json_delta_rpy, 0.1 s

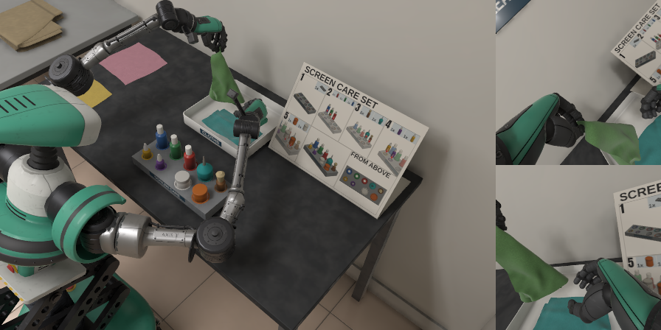R 719 -199 112, 22 75 -62, 97 -23 6, 30, tips 15 24 124, 21 69 125, 4 69 125, -13 69 122, -28 72 109. L 755 -71 266, 26 -3 -96, -91 33 -26, 0, tips 15 -44 123, 21 -56 125, 4 -52 124, -13 -50 122, -28 -52 109. Base. Camera -159 -912 1124, 52 41 -75, 62 -78 1

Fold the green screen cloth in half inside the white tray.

{"right": {"position": {"x": -4.9, "y": 5.6, "z": 4.5}, "rotation": {"roll": -0.1, "pitch": 0.6, "yaw": -2.1}}, "left": {"position": {"x": -2.2, "y": 5.0, "z": 3.9}, "rotation": {"roll": -1.2, "pitch": 0.2, "yaw": 2.6}}}
